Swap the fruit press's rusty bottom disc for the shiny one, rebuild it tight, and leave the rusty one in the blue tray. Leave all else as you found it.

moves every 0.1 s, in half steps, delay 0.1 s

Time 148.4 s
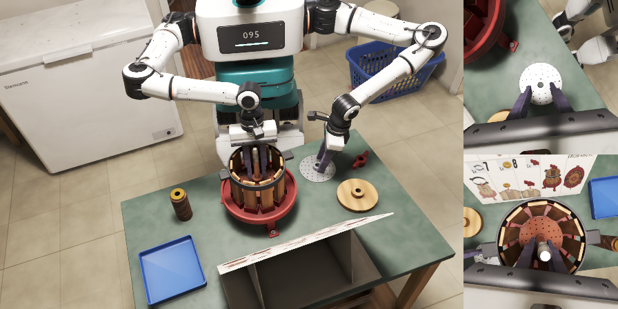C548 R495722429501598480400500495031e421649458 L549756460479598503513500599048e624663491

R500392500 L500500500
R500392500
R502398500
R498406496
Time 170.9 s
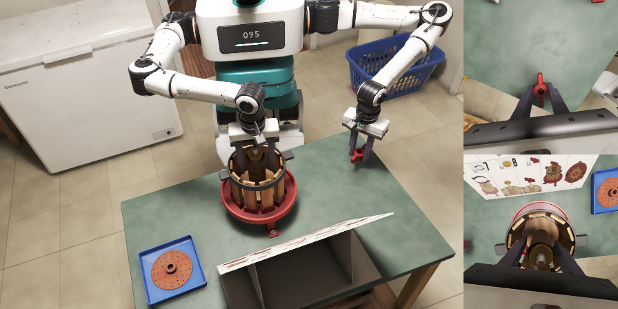C548 R496713427500600500400500496072e427648457 L579747461500600500421500562037e633657509

R500412500 L431422472
R500414500 L429424470e466462433
R496420500 L429424470e464456437
R478426495 L427424470e458456439
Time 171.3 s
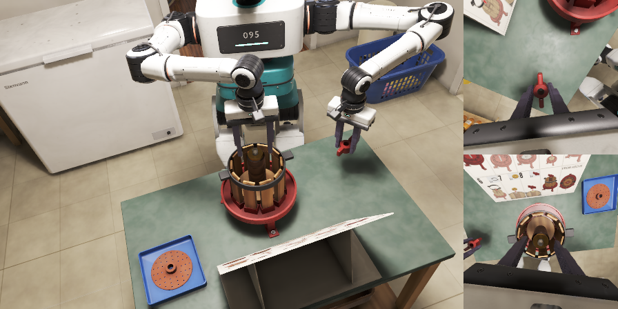C548 R495694427500600500400500496072e428639459 L565729454501600500421500562037e627650496

R454436490 L427426472e452458440
R422462485 L427424470e448458444
R403486481 L429424470e446456450
R393498478 L429424470e441456454
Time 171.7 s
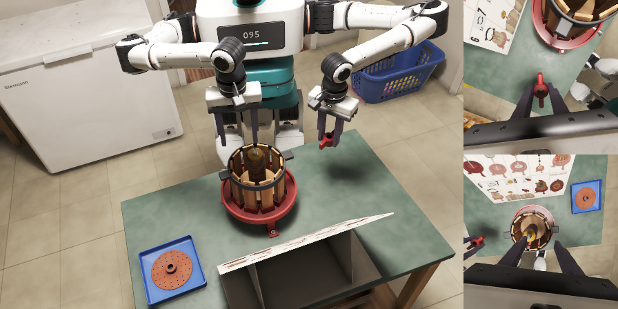C548 R483683424500600500400500496072e422633461 L549713448500600500421500562037e617641483

R393500478500500500500 L427424470e439458458
R393500478e431492532 L427426470e435460462
R393500478e437488534 L427428472e431460468
R393496478 L425432470
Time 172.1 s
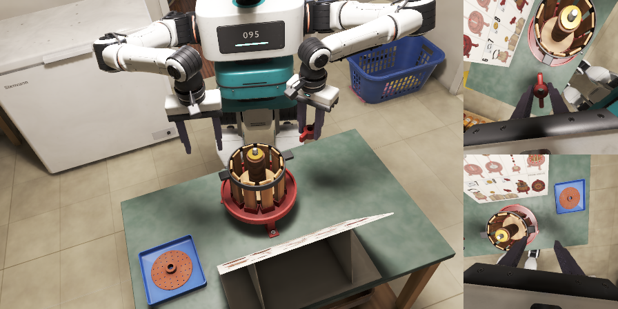C548 R459683419500600500400500496072e406634467 L533697442500600500421500561037e603632473

R393498480 L419440465
R393498478 L411456463
R393500478 L405470461
R395500479 L403484461
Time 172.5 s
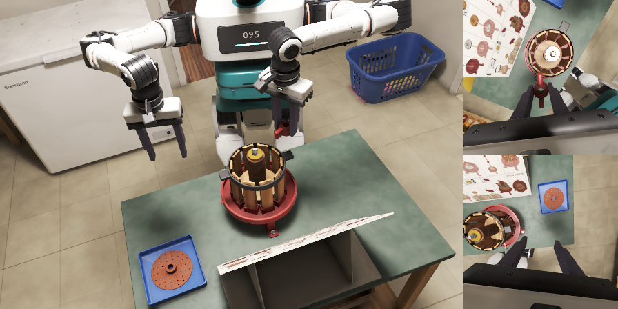C548 R436682415500600500400500495072e395635473 L515686434501600501421500562037e585625466

R403502481 L405496461
R430516486 L425516468
R462530493 L449532476
R486522498 L476534487
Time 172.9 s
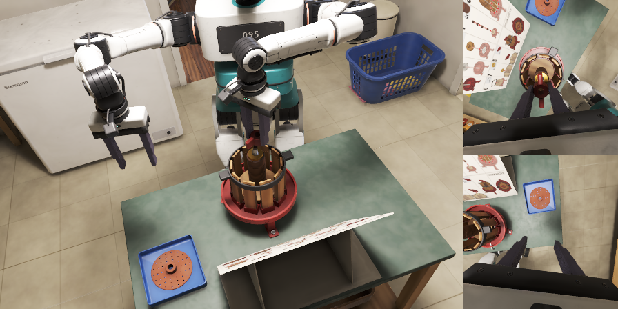C548 R418685411501600500400501496072e389637477 L496687427501600501421500562037e563626461

L494528496
L502524500
R500500500 L502520500
L500512500
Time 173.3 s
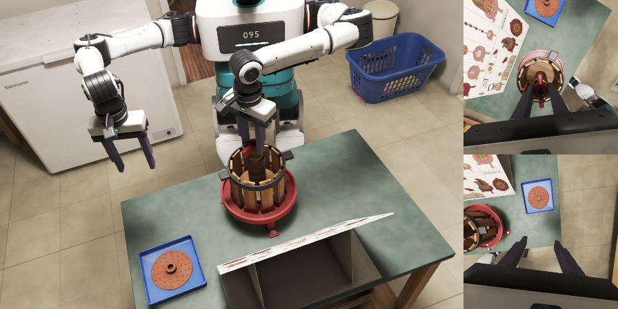C548 R417686411500600500400500495072e388639478 L495693426503600500421502561037e560629460

L494508500500508506500
L494506498500546502500
L494506498500586502500e500510496
L496504498500606502500
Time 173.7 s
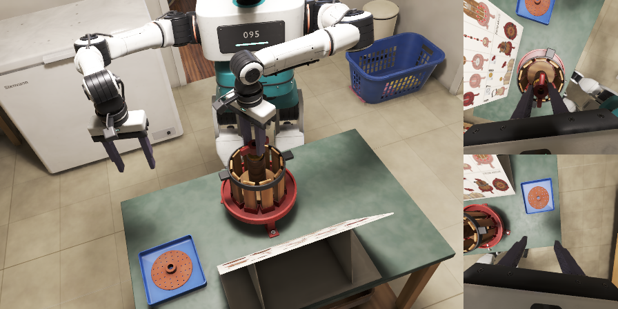C548 R417687411500600500400500496072e388639478 L495693426501600500437500578037e561630459

L496504498500610502500
L496502498502610502500
L496500498502610502500
L496500498502612502500
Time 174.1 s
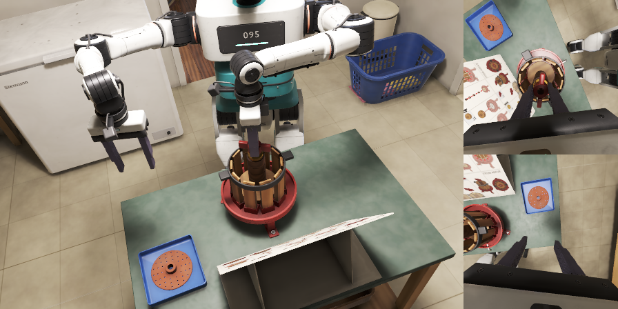C548 R417687411500600500400500496072e388639478 L495693426500600500513500599037e562633459

L496498498502604500500
L494492496502564500500
L494486496502524500500
hold
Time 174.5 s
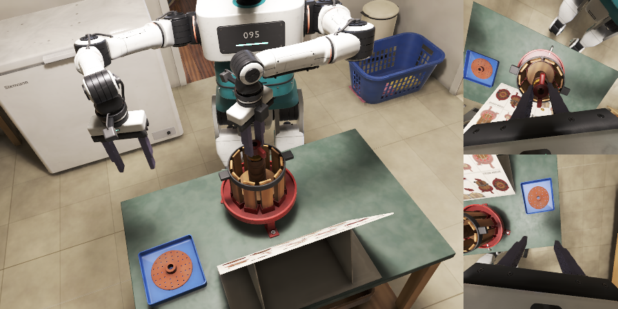C548 R417687411500600500400500496072e388639478 L495693426500600500566500575037e562635458

L494484496
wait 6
L498498500
hold
R498502500
L498498500
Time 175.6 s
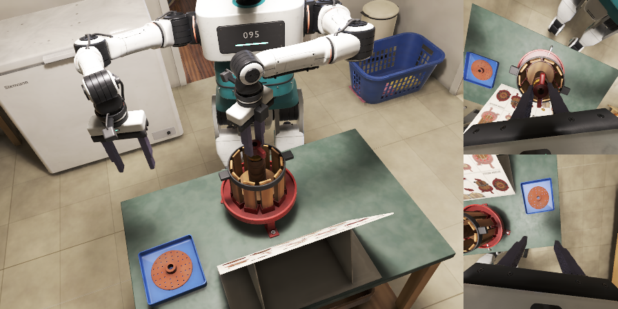C548 R417687411500600500400500496072e388639478 L495693426500600500566500575037e562636458

L500498500
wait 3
L500500500500500500540
L500500500500500500540
L500500500500500500540
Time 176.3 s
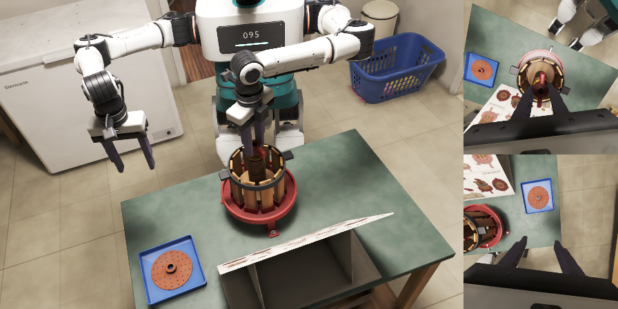C548 R417687411500600500400500496072e388639478 L495693426500600500566500575037e562636458

L500500500500500500540
L500500500500500500540
L500500500500500500538
hold
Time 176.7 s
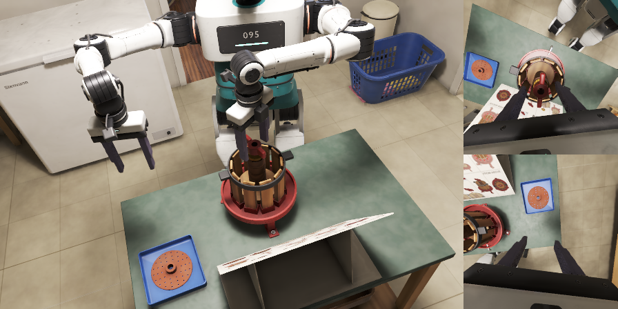C548 R417687411500600500400500496072e388639478 L495693426500600500566500575077e562636458

hold
hold
hold
L500500506
L497498528
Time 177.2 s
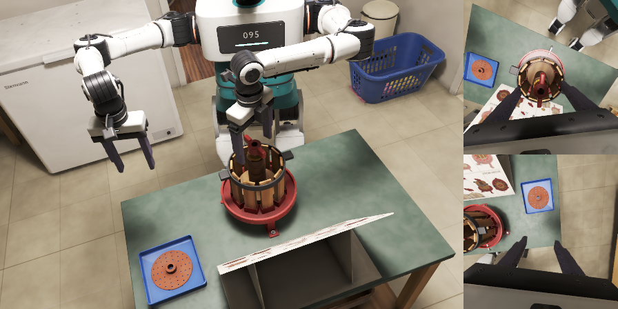C548 R417687411500600500400500496072e388639478 L495693426500600500566500575106e562636458

L494498548
L500498560
L510500564
L520500557
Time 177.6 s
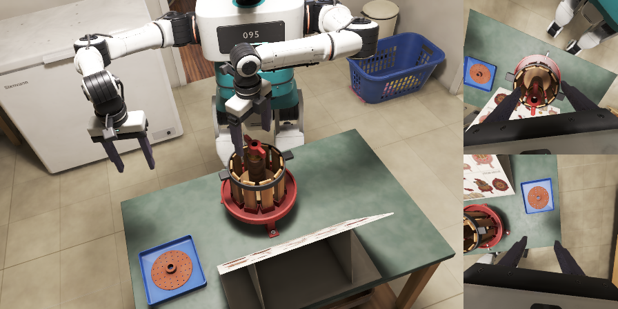C548 R417687411500600500400500496072e388639478 L495693435500600500566500575106e565635458

L533500545
L549500532
L561500518
L564500494
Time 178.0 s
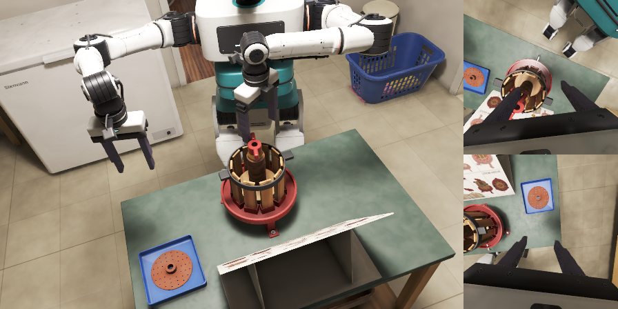C548 R417687411500600500400500496072e388639478 L501693445500600499567501575106e575634460

L557502470
L540502447
L516502434
L486502436
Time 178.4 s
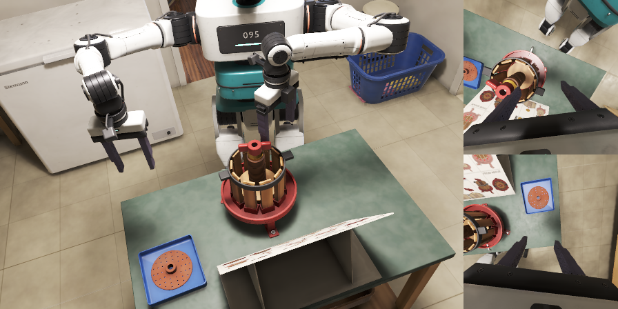C548 R417687411500600500400500496072e388639478 L513693440500600500567500575106e584636462

L462502447
L443502466498500500500e438492486
L434502490
L435500520
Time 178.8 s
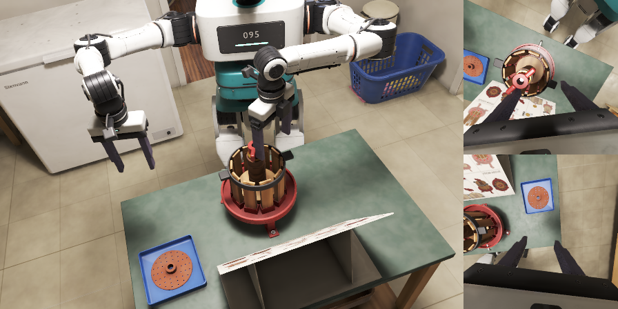C548 R417687411500600500400500496072e388639478 L506694429500600501567499575106e574637459

L447500542
L472500559
L498500566
L526500561
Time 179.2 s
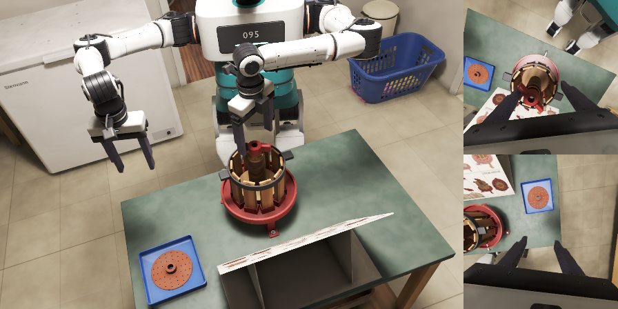C548 R417687411500600500400500496072e388639478 L496694437500600500567500575106e567635458

L547502546
L563502522
L566500498
L559500470
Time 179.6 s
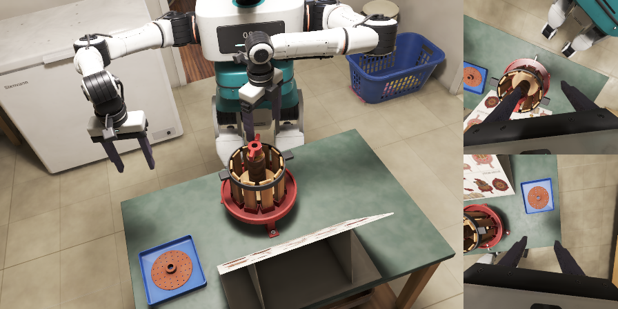C548 R417687411500600500400500496072e388639478 L504694446500600499567501574106e578635460

L542502449
L516502436
L490502434
L464502445
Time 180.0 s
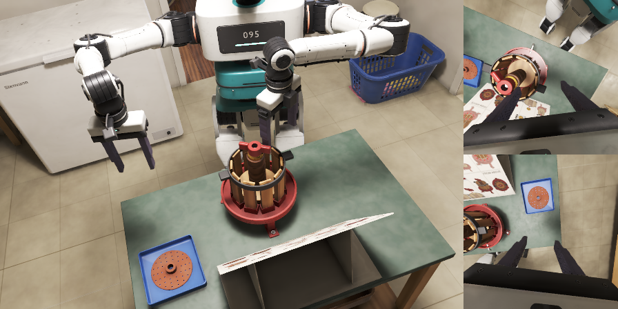C548 R417687411500600500400500496072e388639478 L513695437499600500567500574106e584638461

L445502462e438492486
L434502490
L435500516
L449500540
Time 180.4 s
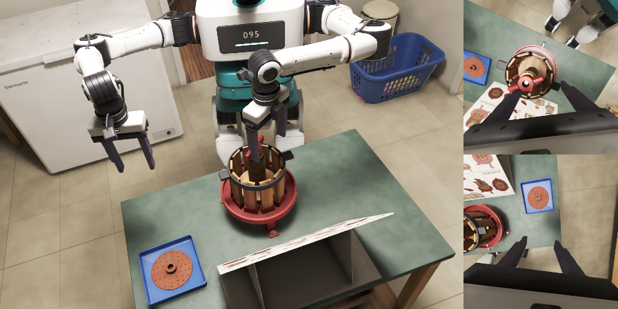C548 R417687411500600500400500496072e388639478 L503695429500600501567499575106e571637458

L468500557
L494500566
L520500563
L546502548
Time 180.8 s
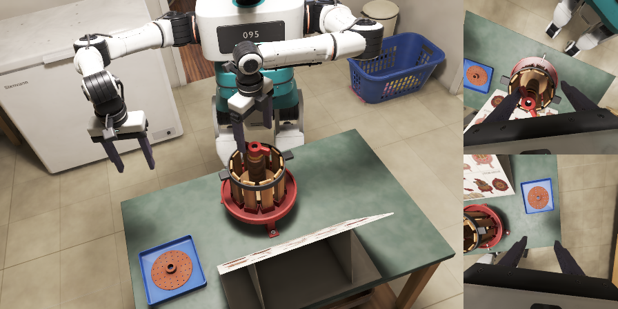C548 R417687411500600500400500496072e388639478 L496695440500600499567500575106e568636458

L563502526
L566500498
L559500474
L542502451
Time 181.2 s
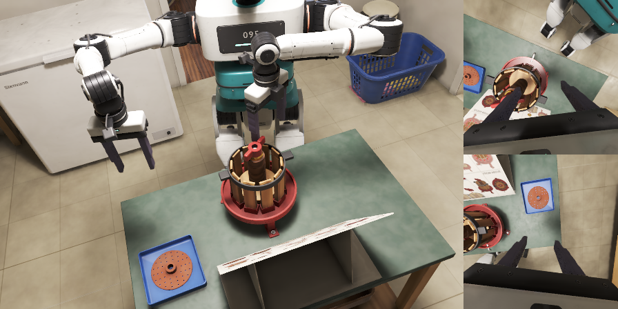C548 R417687411500600500400500496072e388639478 L508695446499600499567501574106e581636461

L522502437
L492502434
L468502443
L451502460
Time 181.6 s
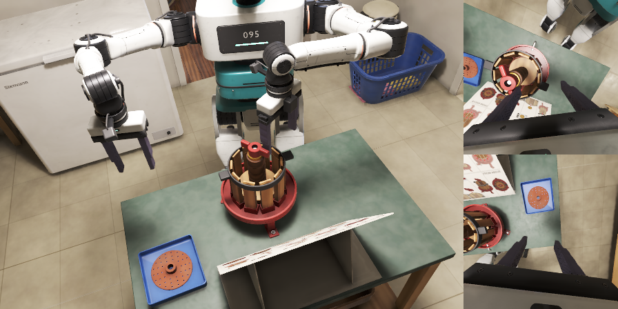C548 R417687411500600500400500496072e388639478 L512695434500600500567500574105e582638460

L447502480
L450502498e456490495
L460500511
L470500513
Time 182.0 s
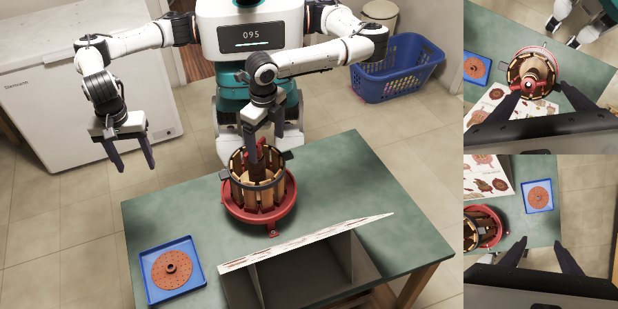C548 R417687411500600500400500496072e388639478 L502696429500600500567500575106e570638458

L480500513
L488500514
L488500514
hold
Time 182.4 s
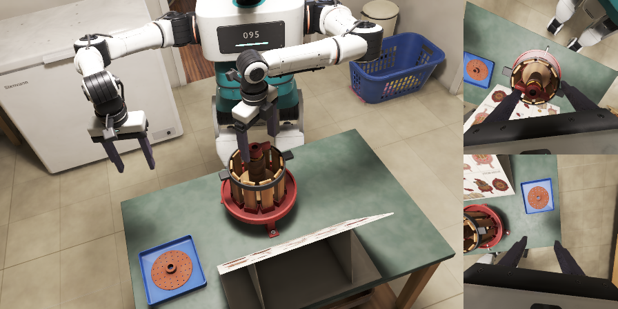C548 R417687411500600500400500496072e388639478 L498696430500600499566500576106e567637458

L490498514
hold
hold
L487498518
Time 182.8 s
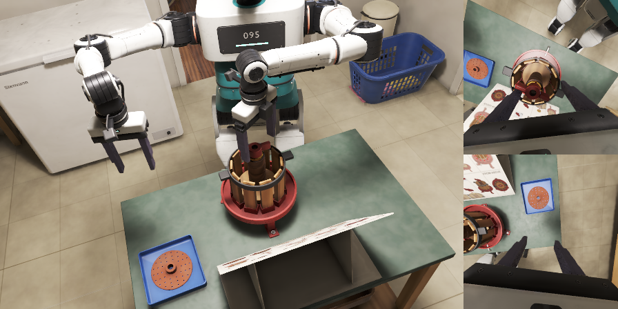C548 R417687411500600500400500496072e388639478 L498696431501600499564500577107e567637458

L485498520
L483498523
L483498527
L483498527
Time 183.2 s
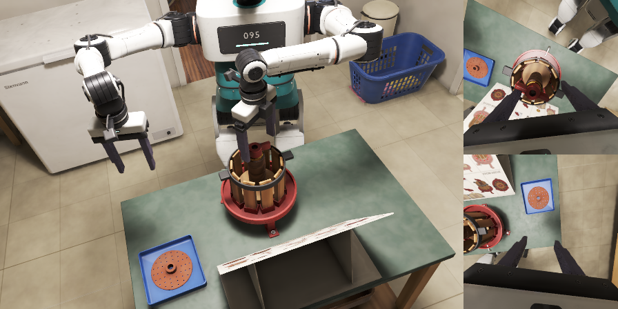C548 R417687411500600500400500496072e388639478 L498696431501600498563501578107e567637458

hold
hold
L496496508
L506488490
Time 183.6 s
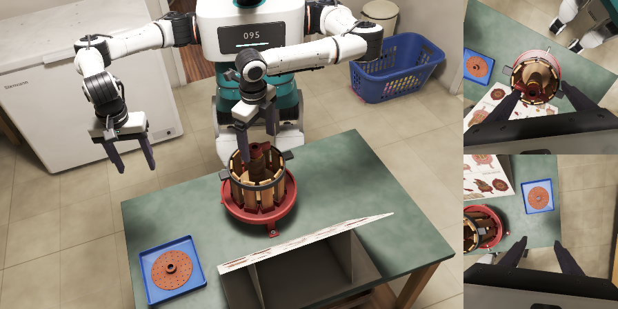C548 R417687411500600500400500496072e388639478 L498696431501600498562501578107e567636458

L508456486
L512426492
L534426511
L559440528
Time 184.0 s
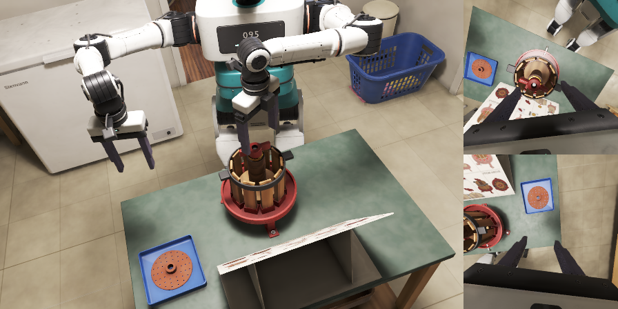C548 R417687411500600500400500496072e387639478 L500685430500600500566500575106e567633459

L581464539e581474529
L591484545e591474537
L594494549e597488541
L594494551e593502543
